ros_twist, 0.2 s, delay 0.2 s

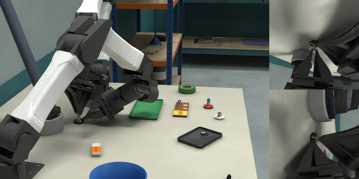R 89 73 15, -82 13 -55, -54 11 83, 0. L 73 75 37, -17 -40 -90, 90 -44 2, 10. Camera 569 -1094 517, -25 92 -31, 96 26 -1

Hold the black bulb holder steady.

right_twist: {linear: {x: 0.000, y: 0.000, z: 0.000}, angular: {x: 0.00, y: 0.00, z: 0.00}}
right_gripper: {position: 0.000}
left_twist: {linear: {x: -0.002, y: 0.001, z: 0.009}, angular: {x: 0.12, y: 0.08, z: 1.18}}
left_gripper: {position: 0.019}
